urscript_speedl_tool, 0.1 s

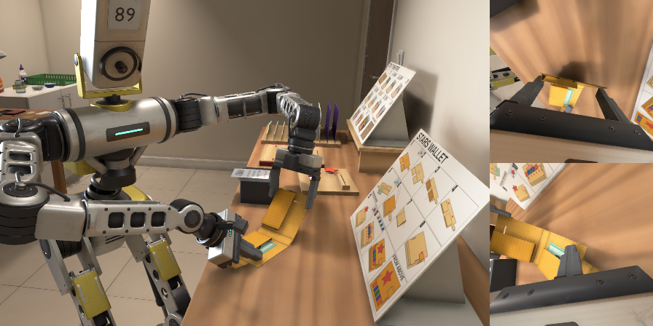R 31 488 787, 70 63 35, -4 51 -86, 0. L 121 417 942, -17 96 -20, 78 1 -63, 99. Base. Camera 505, 0 32 95, 100 -1 0

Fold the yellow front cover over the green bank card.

speedl(in_tool([0.000, 0.000, 0.000, 0.00, 0.00, 0.00]), a=5) # right
rq_move(255) # right
speedl(in_tool([-0.090, -0.001, -0.025, -0.01, 0.93, -0.02]), a=5) # left
rq_move(51) # left
set_base([0.000, 0.000, 0.00])
